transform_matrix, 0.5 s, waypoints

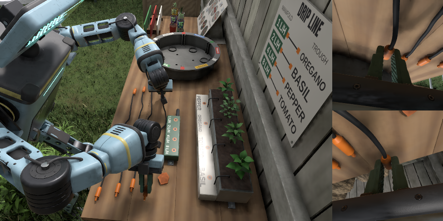R 546 -290 48, 2 -52 -85, 99 -8 7, 14. L 557 223 49, 2 55 -83, -100 -4 -5, 14. Base. Camera 626 -629 771, -4 71 -71, 100 7 2
right matrix: 0.101 0.995 0.017 0.546 0.848 -0.077 -0.525 -0.290 -0.521 0.067 -0.851 0.048; gripper: 0.014
left matrix: 0.064 -0.998 0.016 0.557 -0.834 -0.045 0.550 0.223 -0.548 -0.049 -0.835 0.049; gripper: 0.014
base: 0.000 0.000 0.000

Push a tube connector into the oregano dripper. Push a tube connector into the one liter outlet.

right matrix: 0.437 0.880 0.186 0.561 0.898 -0.417 -0.140 -0.180 -0.046 0.228 -0.973 0.097; gripper: 0.000
left matrix: 0.316 -0.938 0.139 0.613 -0.947 -0.304 0.103 0.179 -0.054 -0.164 -0.985 0.106; gripper: 0.000
